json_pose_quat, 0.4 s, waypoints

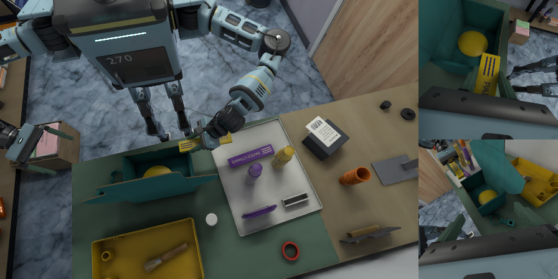R 453 -252 285, 32 75 -58, 92 -40 0, 110. L 452 168 164, 2 -70 -71, -100 -3 0, 42. Base. Camera 755 206 940, -37 4 -93, 18 98 -3
{"right": {"position": [0.453, -0.252, 0.285], "rotation": [0.251, -0.744, -0.488, -0.381], "gripper": 0.110}, "left": {"position": [0.452, 0.168, 0.164], "rotation": [0.265, 0.663, -0.645, 0.271], "gripper": 0.042}, "base": [0.000, 0.000, 0.000]}

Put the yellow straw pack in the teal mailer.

{"right": {"position": [0.453, -0.252, 0.284], "rotation": [0.252, -0.744, -0.488, -0.381]}, "left": {"position": [0.491, 0.009, 0.160], "rotation": [0.269, 0.656, -0.653, 0.267], "gripper": 0.040}}
